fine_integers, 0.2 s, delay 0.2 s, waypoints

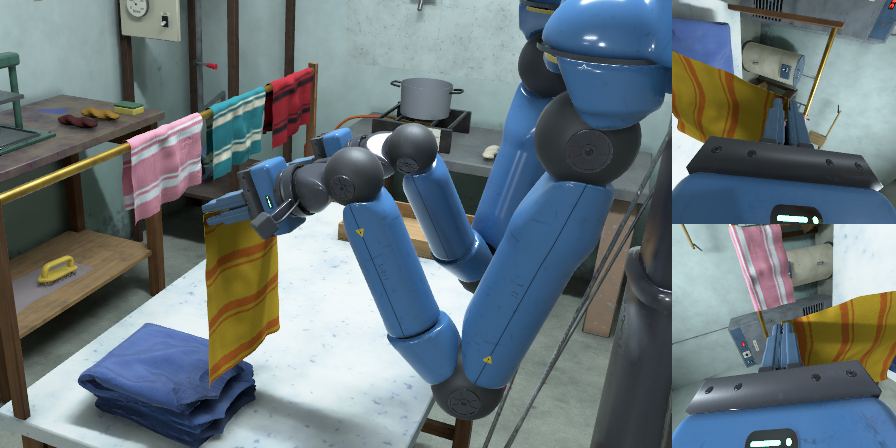R 489 -41 359, 91 -24 -34, -33 8 -94, 2. L 541 152 359, 88 -24 -41, 39 -10 91, 8. Base. Camera 223 1073 759, 15 -91 -39, -98 -18 5
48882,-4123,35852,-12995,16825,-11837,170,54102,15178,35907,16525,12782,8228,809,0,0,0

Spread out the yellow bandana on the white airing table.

48919,-4903,35828,-12872,16770,-11832,118,54158,14429,35970,16542,12707,8322,518,-1124,-8762,-1284
